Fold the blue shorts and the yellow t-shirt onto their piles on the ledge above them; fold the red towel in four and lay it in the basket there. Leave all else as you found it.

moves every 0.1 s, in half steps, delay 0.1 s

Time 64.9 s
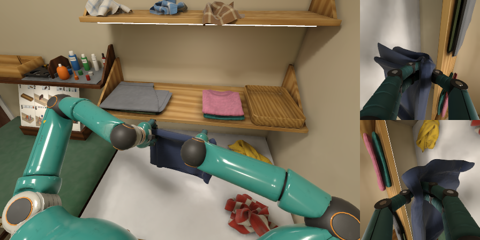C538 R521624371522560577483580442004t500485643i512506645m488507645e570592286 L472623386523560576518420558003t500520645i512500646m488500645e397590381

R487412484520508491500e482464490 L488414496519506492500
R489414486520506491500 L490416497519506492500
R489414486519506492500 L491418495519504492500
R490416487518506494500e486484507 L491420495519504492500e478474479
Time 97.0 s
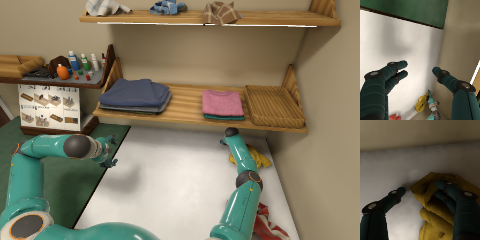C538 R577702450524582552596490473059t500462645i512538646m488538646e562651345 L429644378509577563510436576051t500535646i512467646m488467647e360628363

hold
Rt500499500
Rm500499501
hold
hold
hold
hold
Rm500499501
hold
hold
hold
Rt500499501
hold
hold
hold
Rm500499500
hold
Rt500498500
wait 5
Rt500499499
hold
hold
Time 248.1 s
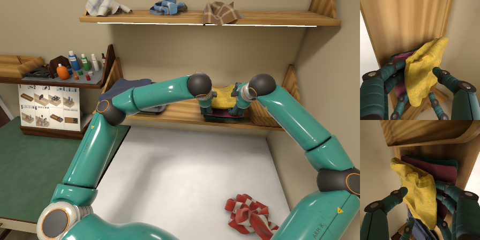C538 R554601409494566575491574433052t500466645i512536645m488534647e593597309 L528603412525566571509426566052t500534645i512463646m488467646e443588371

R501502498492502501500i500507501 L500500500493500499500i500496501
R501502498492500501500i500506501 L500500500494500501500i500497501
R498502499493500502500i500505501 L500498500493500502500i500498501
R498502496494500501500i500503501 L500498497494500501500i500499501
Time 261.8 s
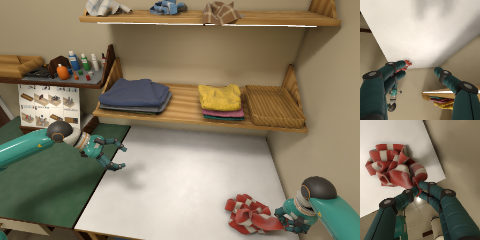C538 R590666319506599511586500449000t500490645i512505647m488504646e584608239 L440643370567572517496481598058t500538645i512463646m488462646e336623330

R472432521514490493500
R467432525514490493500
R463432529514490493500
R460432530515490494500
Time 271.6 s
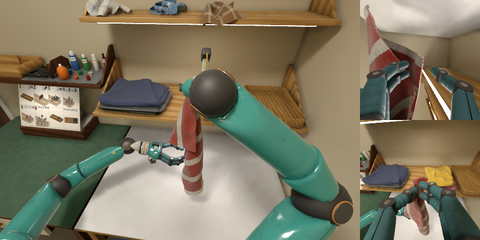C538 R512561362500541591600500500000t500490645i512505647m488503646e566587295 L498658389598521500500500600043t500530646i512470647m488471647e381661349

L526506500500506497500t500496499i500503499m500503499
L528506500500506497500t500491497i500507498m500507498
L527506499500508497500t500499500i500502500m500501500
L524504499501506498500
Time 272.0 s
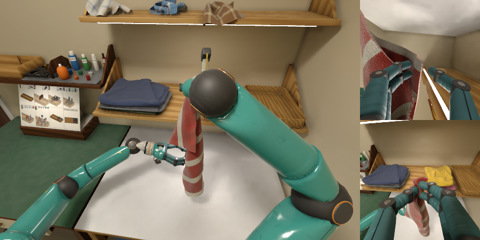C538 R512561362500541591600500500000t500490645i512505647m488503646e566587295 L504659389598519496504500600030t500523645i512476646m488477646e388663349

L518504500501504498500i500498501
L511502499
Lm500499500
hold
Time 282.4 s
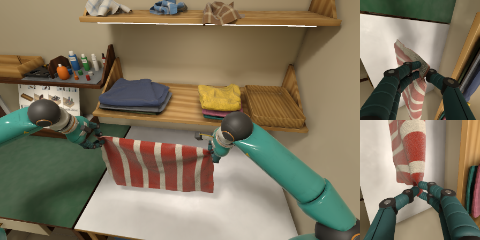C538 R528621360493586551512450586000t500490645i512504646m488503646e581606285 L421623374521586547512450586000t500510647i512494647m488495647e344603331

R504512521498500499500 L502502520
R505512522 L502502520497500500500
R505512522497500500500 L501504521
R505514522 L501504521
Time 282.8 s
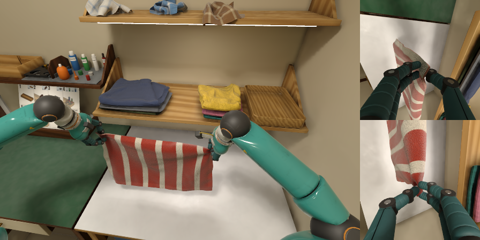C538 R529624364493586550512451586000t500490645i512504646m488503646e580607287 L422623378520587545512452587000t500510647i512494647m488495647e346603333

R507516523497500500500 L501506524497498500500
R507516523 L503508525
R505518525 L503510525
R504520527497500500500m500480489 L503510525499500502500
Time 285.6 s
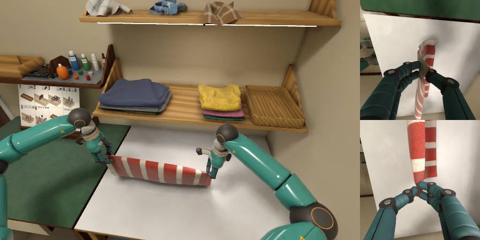C538 R531661366488599512514489598000t500490645i512504646m488503646e578618298 L421656378515598509513489599000t500510646i512494647m488494647e349616340

R496524473493498502500 L494526472493500502500
R496524473494500501500 L496526473492500501500
R496524473494500501500 L495524475e487502494
R496524476494500501500 L495522475494500501500e489500491
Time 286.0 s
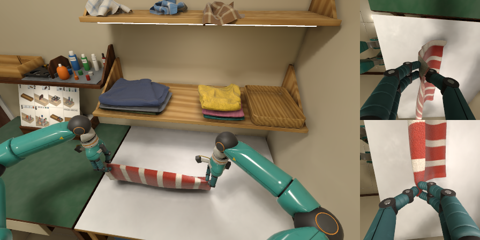C538 R530666360487599508513494599000t500490645i512504646m488503646e580619295 L420661372514599503514495599000t500510646i512494647m488494647e347618339

R496524476494500501500 L497520475
R498522477 L498522477497500500500
R498520477497500500500 L496522479497500500500
R498520477 L495520481
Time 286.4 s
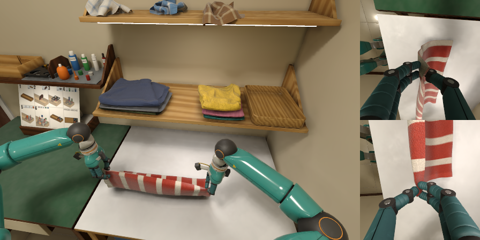C538 R529672354487599505513497599000t500490645i512504646m488503646e581620293 L419666366514599501514497599000t500510646i512494647m488494647e344619337

R496520479497500500500 L495520481497500500500
R498518480 L497518482
R498516483 L498518483
R498516483499500502500 L497518485497500500500
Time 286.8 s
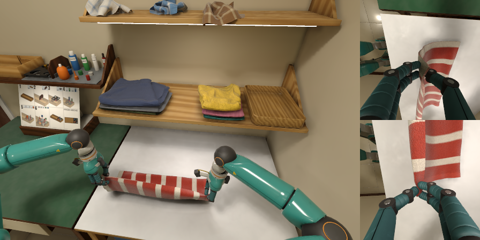C538 R528676350487599503514498599000t500490645i512504646m488503646e583621290 L419670362514599500514499599000t500510646i512494647m488494647e342620336

R498516483 L497516485
R499514486497500500500 L497512487
R499508492 L498508493
hold
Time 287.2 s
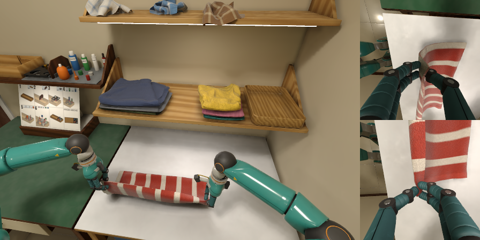C538 R528679347486599502514500599000t500490645i512504646m488503646e584621288 L418673359514599498514500599000t500510646i512494647m488494648e341621335

L500500500
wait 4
R499500494 L498500493
R499502486 L499502486
R498504480e503490487 L497504482
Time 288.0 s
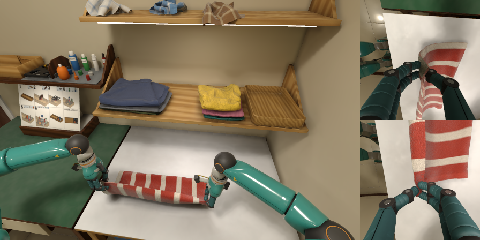C538 R528679346486599502514500599000t500490645i512504646m488503646e584621288 L418674358514599498514500599000t500510646i512494647m488494648e341622334

R496504476 L495504478
R495502475 L495504475
R497504472 L496504473
R497504472 L497504472
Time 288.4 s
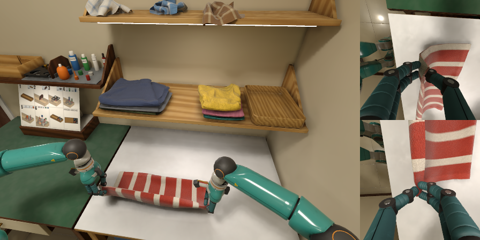C538 R527680341486599502514500599000t500490645i512504646m488503646e585620285 L417675354514599498514500599000t500510646i512494647m488494648e339621333

R497504472 L496504471
R496504471 L494504469
R496504471 L494504469
R496504471 L494504472
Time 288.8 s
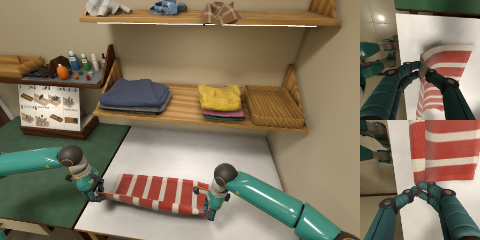C538 R526681335486599502514500599000t500490645i512504646m488503646e586618280 L416675347514599499514499599000t500510646i512494647m488494648e337621331

R497504472 L496504473
R497504475 L497504475
R498504477 L496504476
R498502480 L495502481
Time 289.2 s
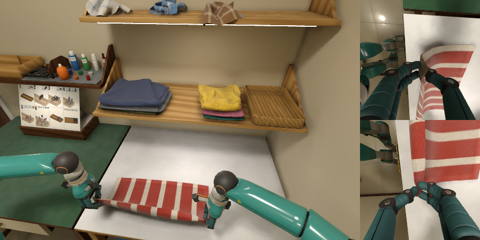C538 R525682329486599502514500599000t500490645i512504646m488503646e587617276 L416676341514599499514499599000t500510646i512494647m488494648e335620329

R497502485 L497502485
R498502490
L500500497
hold
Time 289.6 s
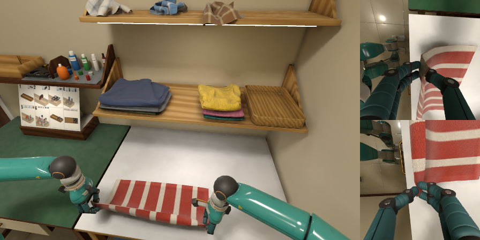C538 R525682325486599502514500599000t500490645i512504646m488503646e587616274 L415677338514599499514499599000t500510646i512494647m488494648e334620328

hold
hold
R502498510 L500498510499498502500
R502496520501500498500 L502494520
R503496525500500497500 L503494525499500502500
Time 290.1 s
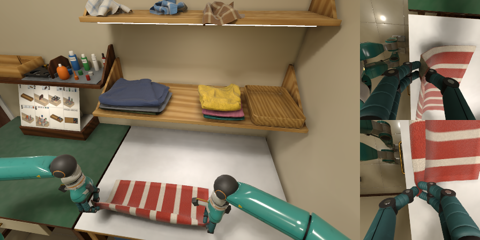C538 R525682327487599502514500599000t500490645i512504646m488503646e587616274 L415676339513599498513500599000t500510646i512494647m488494648e334620328

R503498528500500497500 L501494527497500503500
R502500530500500497500 L502494530e511496512
R503500531501500496500 L502496533499500502500e511498512
R503500531499500494500 L503498534499500502500e513502513
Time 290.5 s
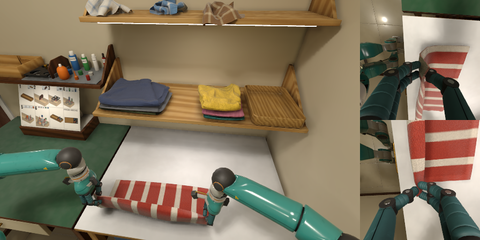C538 R526682333489599502514500599000t500490645i512504646m488503646e586618280 L416675345512599497513502599000t500510646i512494647m488494648e337620330

R502500533e490506531 L502500535497500503500e515504517
R502500535500500497500 L502498538497500503500
R503502534498500499500 L502502538495500503500
R503508534 L503508541493500502500
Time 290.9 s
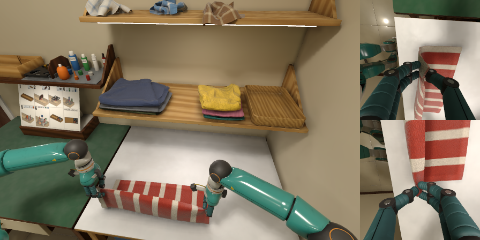C538 R526682340491600501514500599000t500490645i512504646m488503646e584620286 L416675353510599494513505599000t500509646i512494647m488494648e340621334

R502512535497498500500 L503512541492500501500
R502516535496500499500 L503516541492500501500
R502518533496500499500 L503518541492500501500
R502518530497500500500 L501520540490500502500
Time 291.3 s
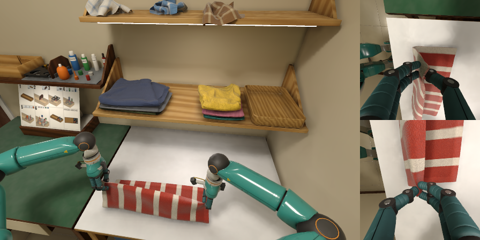C538 R526684348491600498514503599000t500490645i512504646m488503646e582624293 L417678362509599487513512598000t500509646i512494647m488494648e344624338

R502518530497500500500 L502522538490500502500
R503522528496500502500 L504524537490500502500
R501524527494500501500 L502528535489500501500
R501524524 L502532533489500501500
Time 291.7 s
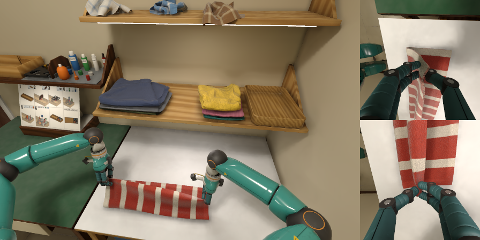C538 R527689354490599495514506599000t500490645i512504646m488503646e579627298 L417683370508597479514520597000t500509646i512494647m488494648e350628342

R501524524497500500500 L502532530490500502500
R502524523494500501500 L503530528490500502500
R501522521494500501500 L501530527490500502500
R500522518494500501500 L501532524492500501500
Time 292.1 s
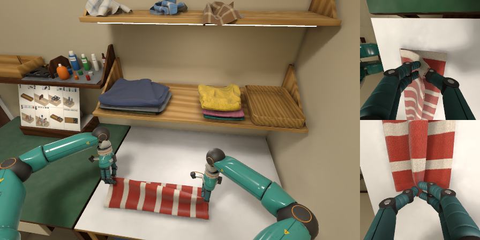C538 R527694360490599491513510599000t500490645i512504646m488503646e576631304 L418690377506595470513529595000t500509646i512494647m488494648e357633346

R502522517 L501530521492498501500
R500520516497500500500 L500528518492498501500
R501518514494500501500 L502528517493500502500
R503516513 L501528514493500502500
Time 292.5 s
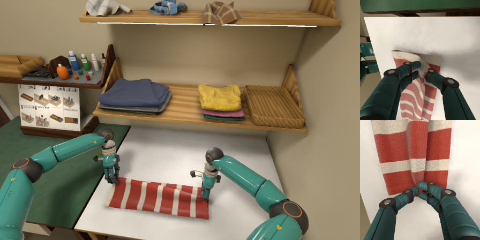C538 R527698363490599488513513598000t500490645i512504646m488503646e574634307 L418697381506593463513536592000t500509646i512494647m488494648e363637349

R504514511497500500500e491502511 L503526513492500501500
R502512510497500500500 L502522510493500502500
R501512508497500500500 L501518508496500502500
L499512504497500500500
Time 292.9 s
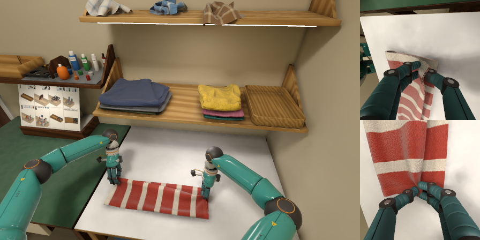C538 R528701366489598485514516598000t500490645i512503645m488503646e571635310 L418702383505591458512541590000t500509646i512494647m488494648e369640351

hold
L500500500
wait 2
R500502500
hold
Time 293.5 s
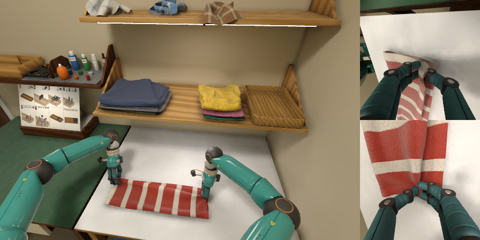C538 R527702366489598485513517598000t500490645i512503646m488503646e571636311 L418703383505590457512542590000t500509646i512494647m488494648e370641351

L500500503
hold
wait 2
R500504497511500493500
R498506496524498486500
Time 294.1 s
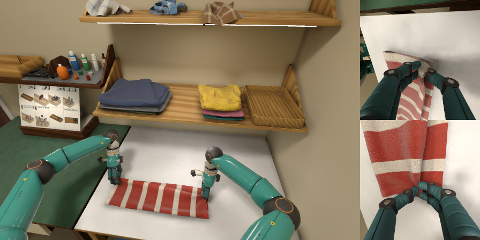C538 R527702366489598485513517598000t500490645i512503646m488503646e571636311 L418703384505590457512542590000t500509646i512494647m488494648e370641351

R498508496531498484500
R498508496528500484500
R500508497518500491500
hold
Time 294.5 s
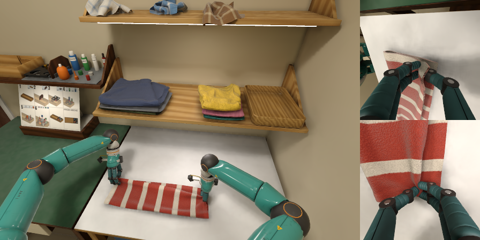C538 R527702365500600504513496599000t500490645i512503645m488504646e574634306 L418703384505590457512542590000t500509646i512494647m488494648e370641351

hold
hold
R502506504497500500500t500525485i500482490m500481489 L500498503t500471483i500522488m500523487
R504504508t500513493i500494496m500494495 L501498506t500485491i500509494m500510493
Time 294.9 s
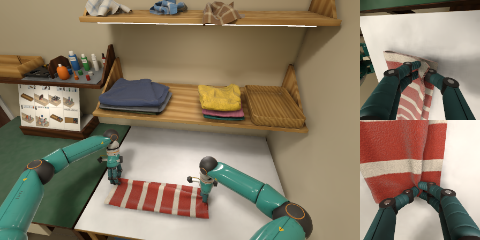C538 R527702365501600507513493599000t500490645i512503645m488504646e575634306 L418703384505590457512542590000t500509646i512494647m488494648e370641351

R504504508497500500500t500492499i500514500m500514499 L501498506t500508498i500489498m500489498
R504504508497500500500t500480501i500522501m500524500 L501496506t500521499i500480499m500480499
R504504508497502500500t500477502i500526502m500525501 Lt500524500i500477500m500477500
R501504506t500479502i500517501m500516501 L502498504t500516501m500484501
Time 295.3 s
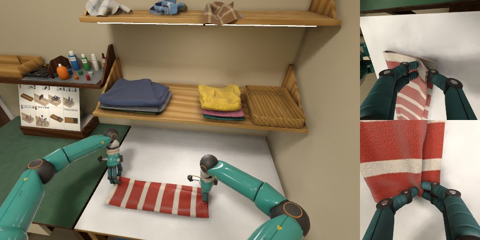C538 R527703367500600505513495599012t500485643i512514645m488514646e574634307 L418703385505590457512542590013t500516644i512486646m488486646e371641351

R501504506497500500500t500484501i500507500m500506500 L502498504t500505500i500493500m500493500
R501504506t500487501 L502498504t500502501
R501504506 L500498503
R502504504 L499498504
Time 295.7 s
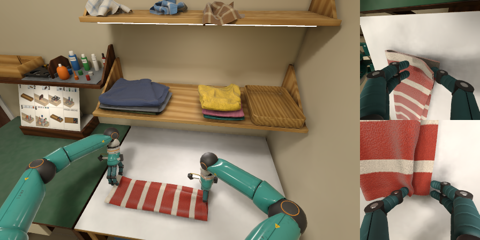C538 R528702368500600503514497599046t500467645i512529646m488529646e573634308 L418702385505590457512542590042t500530645i512470646m488471646e372641352

R502504504498500499500t500496501 L501496506
R501506506t500498501
R502506507t500500501 L502498504
R502504507t500502501 L502498504t500499500
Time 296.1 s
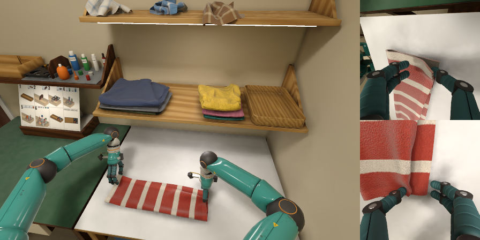C538 R528702370501600502514498599049t500463645i512529646m488529646e572635309 L418701386505590457512542590043t500531646i512470646m488471646e373640352

R502504507t500504501 L502498504
Rt500506500 L501498506
R502506504t500506500
Rt500507500
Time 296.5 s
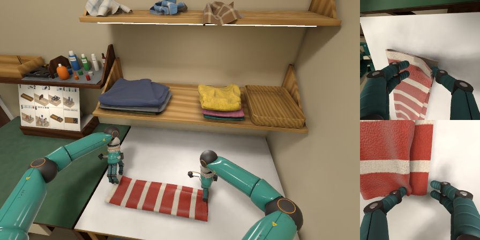C538 R528702370501600502513498599049t500464646i512529646m488529646e572635310 L419701387505590457512542590043t500530646i512470646m488471646e374640352

Rt500506500
Rt500506500
Rt500505500
hold
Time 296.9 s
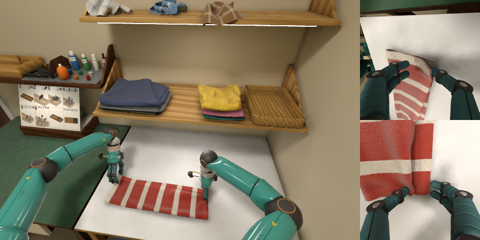C538 R528702371501600502513498599043t500469646i512529646m488529646e571635310 L419701387505590457512542590043t500530646i512470646m488471646e374640352

Rt500504500
R500504503 L501498506503500500500
R499498502 L504496524508500499500
R497492503 L505494535511500499500
Rt500501499 L502496523508500499500
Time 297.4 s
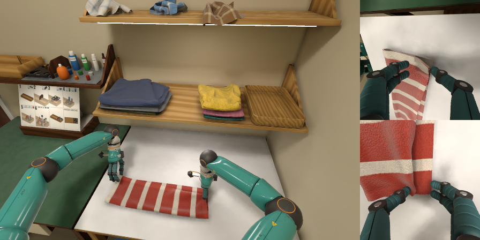C538 R528702371501600502513498599040t500472646i512529646m488529646e571635310 L419700391505592461512538591043t500530646i512470646m488471646e375639352

Rt500500499
Rt500499499
Rt500498500
hold
Rt500498500
hold
